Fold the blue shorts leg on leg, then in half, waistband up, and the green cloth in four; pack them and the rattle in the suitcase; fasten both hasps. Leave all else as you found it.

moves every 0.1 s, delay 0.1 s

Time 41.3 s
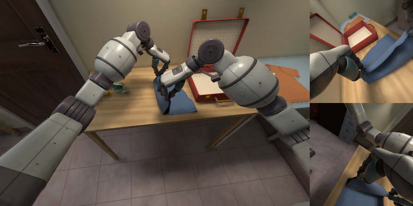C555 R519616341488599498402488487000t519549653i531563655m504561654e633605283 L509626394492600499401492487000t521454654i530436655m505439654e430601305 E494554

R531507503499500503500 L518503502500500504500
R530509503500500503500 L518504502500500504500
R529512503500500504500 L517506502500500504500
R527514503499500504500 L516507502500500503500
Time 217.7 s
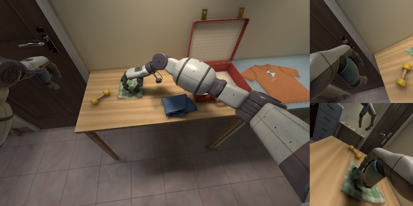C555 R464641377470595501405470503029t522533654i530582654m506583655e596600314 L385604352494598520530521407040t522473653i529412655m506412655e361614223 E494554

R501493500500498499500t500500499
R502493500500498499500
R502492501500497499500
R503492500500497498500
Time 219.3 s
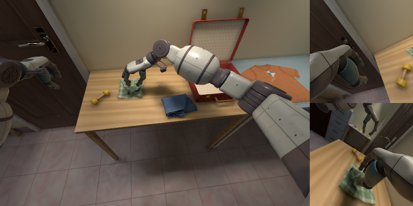C555 R469632377476597498403476490029t522533653i530582654m506583655e597593318 L385604352494598520530521407040t522473653i529412655m506412655e361614223 E494554

R501500500t500501500i500499500m500497499
R502501500500499499500t500504500i500496500m500494499
R503501500500497499500
R504501500500497499500t500504500i500495500m500496500
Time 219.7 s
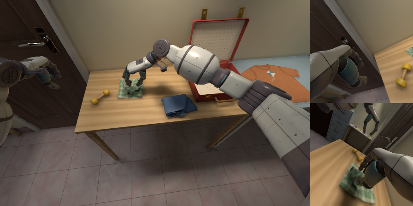C555 R470632377477597498403477488022t522536653i530579654m506578654e596593318 L385604352494598520530521407040t522473653i529412655m506412655e361614223 E494554

R504502501500497499500t500503500i500495500m500497500
R504504501500496498500t500503500
R503505500500496498500t499503500
R503505500500496498500t500502500i500498500
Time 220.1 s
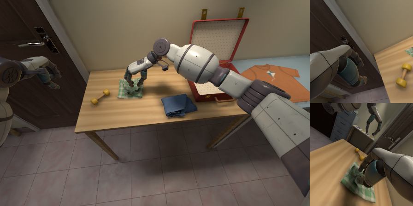C555 R472634377479598497404479483014t522540653i530575655m506575654e595592319 L385604352494598520530521407040t522473653i529412655m506412655e361614223 E494554

R502506500500496498500t500508498i500494498m500497499
R502506500500496498500t500501500i499500500m500500501
R501507500500496499500t500503499i500498499m500499500
R501508501500496499500t500497501i500503501m500501501
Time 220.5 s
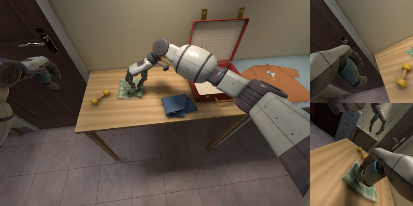C555 R473636377481598496405481477009t522544652i530572654m506574654e593592320 L385604352494598520530521407040t522473653i529412655m506412655e361614223 E494554

R500510501
R499511500
R499512499
R499512500
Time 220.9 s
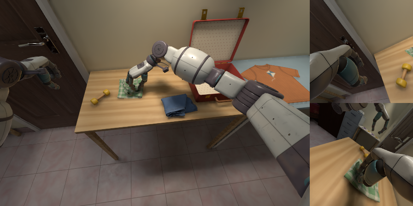C555 R472641377482598495405481475012t522542653i530574654m506574655e592594319 L385604352494598520530521407040t522473653i529412655m506412655e361614223 E494554

R499511500
R499509500
R500507500
R500506500
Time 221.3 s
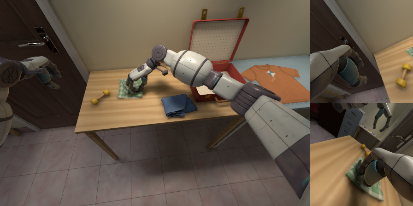C555 R472645377482598495405481475012t522542653i530574654m506574655e591596318 L385604352494598520530521407040t522473653i529412655m506412655e361614223 E494554

Re501498501
hold
Rt500499501
hold
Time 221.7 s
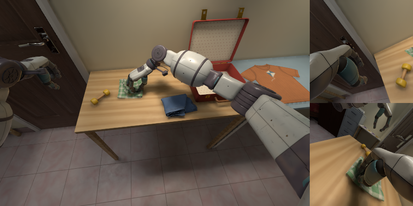C555 R472645377482598495405482475011t522543653i530574654m506574655e591595319 L385604352494598520530521407040t522473653i529412655m506412655e361614223 E494554

R500504500500500499500t499496501i500502500m500502500
R498504499500500498500t499492501i500506500m500506500
R495504498501500497500t499486501i500509500m500509500
R495504499501500497500t499482500i500511500m500510500
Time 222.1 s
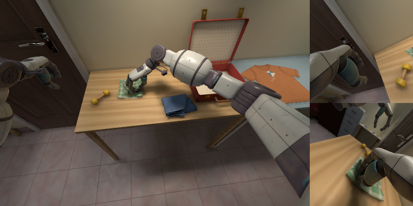C555 R471645377485599496404485475020t521539653i530579654m506580655e590594320 L385604352494598520530521407040t522473653i529412655m506412655e361614223 E494554

R496505499500500497500t500478500i500511501m500511500
R497505499500500498500t500476499i500511500m500511500
R498504499500499498500t500474499i500511500m500511500
R499504500500500498500t501474499i500511500m500511500
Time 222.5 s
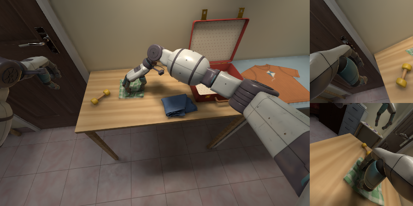C555 R470645377489599497404489475054t521519652i530593655m506594655e588593321 L385604353494598520530521407040t522473653i529412655m506412655e361614223 E494554

R498505500500500498500t501475498i500511500m500511500
R497505499t501478498i500511500m500511500
R497504499500500499500t501481498i500511500m500511500
R498504499t501485499i500511500m500511500
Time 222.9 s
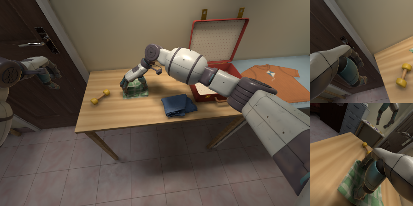C555 R468645376492600498404492475095t522492650i530608655m506608655e587592322 L385604352494598520530521407040t522473653i529412655m506412655e361614223 E494554

R498503499500500500500t501490499i500512500m500511500
R498502499t500491499i500511500m500511500
R497502499t500492499i500509500m500510500
R497501499500500500500t500497500i500507500m500508500
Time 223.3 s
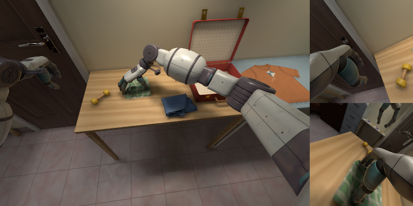C555 R467646376493600498404493475119t522479649i530623655m506622655e586592322 L385604352494598520530521407040t522473653i529412655m506412655e361614223 E494554

R497501499t501503501
R497501500t501507502
R497501500t500508503
R497501499500500500500t500510503
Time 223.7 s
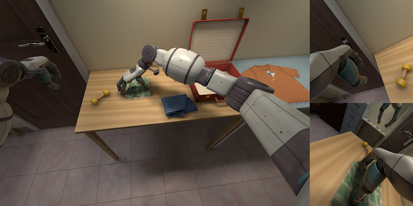C555 R466646376494600498403493475119t522481650i530627655m506626655e584592323 L385604352494598520530521407040t522473653i529412655m506412655e361614223 E494554

R496502499t500511503
R496502499t500511503
R496502499t500510503
R496502499t500509502
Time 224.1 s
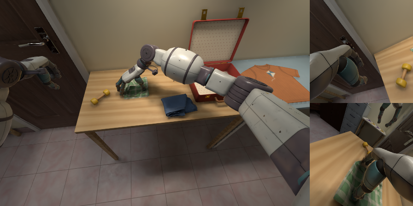C555 R465646375495600498403495475118t522488652i530627655m506626655e583591323 L385604352494598520530521407040t522473653i529412655m506412655e361614223 E494554

R496503499500500501500t500509502
R496503499t500508502
R496503499
R496503499
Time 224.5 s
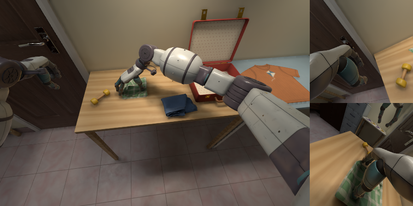C555 R464646375495600499403495475114t521492653i530627655m506626655e582591324 L385604352494598520530521407040t522473653i529412655m506412655e361614223 E494554

R496503499
R496503499t501506501
R496504499
R496504499t501505500
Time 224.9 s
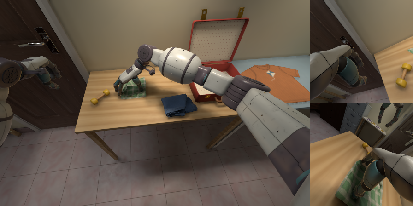C555 R462646375495600499403495475113t521493653i530627655m506626655e581591324 L385604352494598520530521407040t522473653i529412655m506412655e361614223 E494554

R497504499499500501500t501503500
R496503499t501502500
R496503499
R496503499500500501500
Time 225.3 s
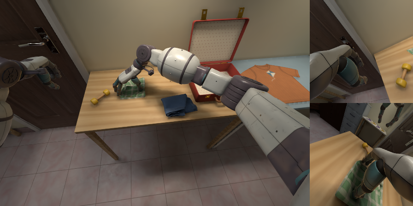C555 R461646374496600499403496475114t522492653i530627655m506626655e580592324 L385604352494598520530521407040t522473653i529412655m506412655e361614223 E494554

R497503499
R497503499
R498503499
R498503499
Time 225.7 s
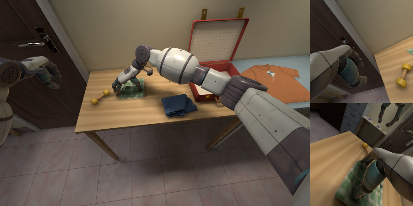C555 R460646374496600499403496475114t522492652i530627655m506626655e580592324 L385604352494598520530521407040t522473653i529412655m506412655e361614223 E494554

hold
hold
hold
R499499500
R499495500
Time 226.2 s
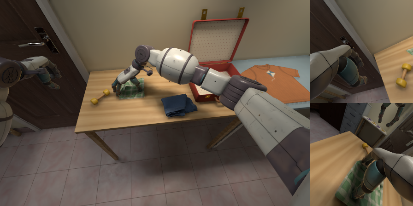C555 R460646374496600499403496475114t522492653i530627655m506626655e579591324 L385604352494598520530521407040t522473653i529412655m506412655e361614223 E494554

R499492500t500503500
R500490500t499498500e503494502
R500490500t499495500
R500491500
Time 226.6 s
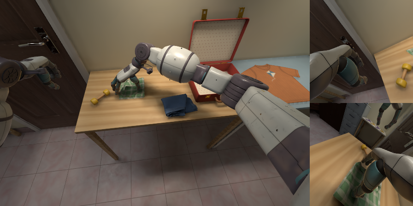C555 R460642374495600499403495475114t521492653i530627655m506626655e580590325 L385604352494598520530521407040t522473653i529412655m506412655e361614223 E494554

R499492499
R499491500
R500494500
hold
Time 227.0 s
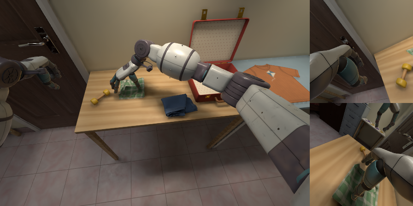C555 R459638374495600499403495475116t521490653i530627655m506626655e581588325 L385604352494598520530521407040t522473653i529412655m506412655e361614223 E494554

hold
hold
R502498502t500504500i500497500m500498499
R504496503t500507500i500493500m500494499
R505495505500501500500t500509500i500491500m500491500
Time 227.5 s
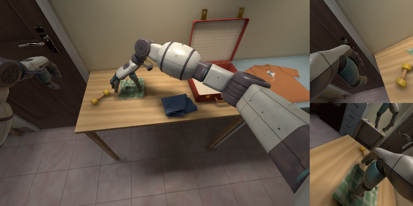C555 R460638374495600499403495475108t521494653i530622655m506624654e581588325 L385604352494598520530521407040t522473653i529412655m506412655e361614223 E494554

R505494505500502500500t500510500i500491500m500490501
R506493506500502501500t500510500i500491500m500489500
R507493506500502501500t500511500i500490500m500489500
R508494507t500511500i500489500m500489500
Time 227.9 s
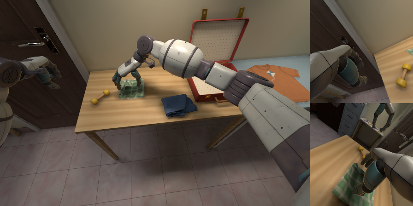C555 R463635377494600499403494478083t521507653i530610655m506610654e583587325 L385604352494598520530521407040t522473653i529412655m506412655e361614223 E494554

R508493508500502500500t500511500i500489500m500490500
R509493508t500510500i500489500m500489500
R509494509500502500500t500509500i500489500m500489500
R509495510500502501500t500509500i500489500m500489500
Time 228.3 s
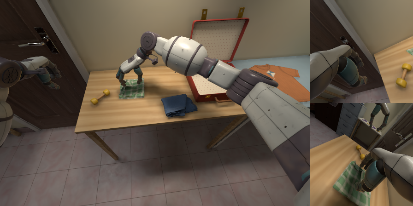C555 R466632381494600499402494480056t521520653i530596655m506596655e585585326 L385604352494598520530521407040t522473653i529412655m506412655e361614223 E494554

R510495510500503501500t500509500i500489500m500489500
R510497510500503500500t500509500i500490500m500489500e507495500
R510498510500503500500t500510500i500490500m500489500e506495501
R509498510500503501500t500510500m500490500e506497499
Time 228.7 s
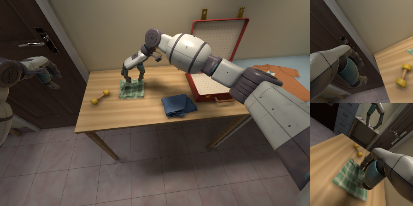C555 R471630385493600499401493485031t521531653i530582655m506582655e588584326 L385604352494598520530521407040t522473653i529412655m506412655e361614223 E494554

R509498511500504501500t500511500i500493500m500494500
R510498511500504501500t500504500i500495500m500496500
R510500510500503501500t500504500
R508500510500503501500t500502499i500497499m500498499
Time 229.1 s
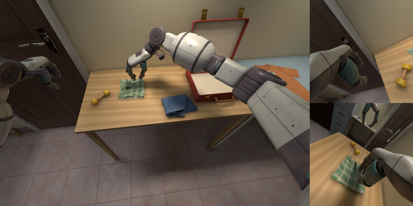C555 R474630390491600499401491490015t521539654i530575655m506575655e590584325 L385605352494598520530521407040t522473653i529412655m506412655e361614223 E494554

R507499509500503501500t500507498i500495498m500497499
R506499508500503501500t500501500i500500499m500499500
R506499507i500501500
R505500506500502500500m500501500
